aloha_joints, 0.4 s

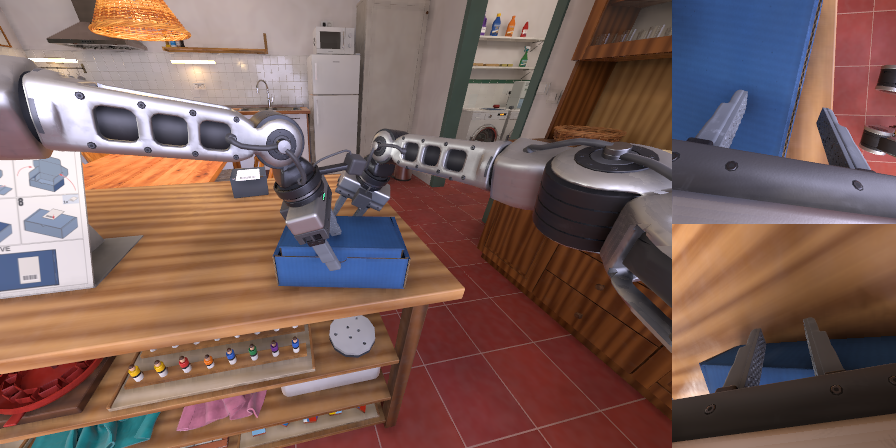R joints 101 9 -107 45 -61 58 36, 658 -22 65, 32 40 -86, -2 -91 -42, 40. L joints 121 23 -114 95 -64 55 -30, 483 3 95, 20 -35 -92, -97 3 -22, 72. Torso joints 265. Base. Head 0 30. Camera 130 0 343, 87 0 -50, 0 -100 0
[2.106, 0.398, -1.985, 1.650, -1.111, 0.953, -0.530, 0.65, 1.769, 0.158, -1.870, 0.790, -1.068, 1.017, 0.632, 0.36, 0.265, 0.000, 0.000, 0.000, -0.001, 0.523]

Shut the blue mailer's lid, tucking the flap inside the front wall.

[2.080, 0.399, -2.002, 1.670, -1.130, 0.926, -0.511, 0.65, 1.769, 0.158, -1.870, 0.789, -1.068, 1.016, 0.631, 0.36, 0.265, 0.000, 0.000, 0.000, -0.002, 0.524]
